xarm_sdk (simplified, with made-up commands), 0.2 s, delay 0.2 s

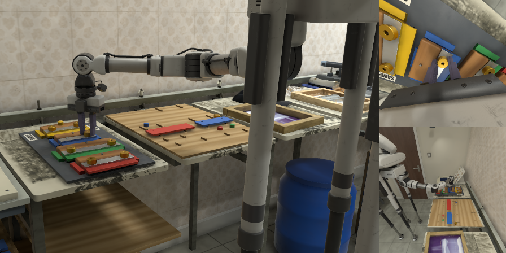R 808 249 48, 0 0 -100, -76 -65 0, 25. Base. Camera -466 753 478, 78 -56 -29, -58 -82 3
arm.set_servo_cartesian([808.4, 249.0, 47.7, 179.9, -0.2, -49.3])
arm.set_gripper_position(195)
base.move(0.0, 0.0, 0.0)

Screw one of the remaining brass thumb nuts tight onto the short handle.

arm.set_servo_cartesian([808.5, 248.8, 47.7, 179.9, -0.3, -38.7])
arm.set_gripper_position(0)
base.move(0.1, 0.0, 0.0)
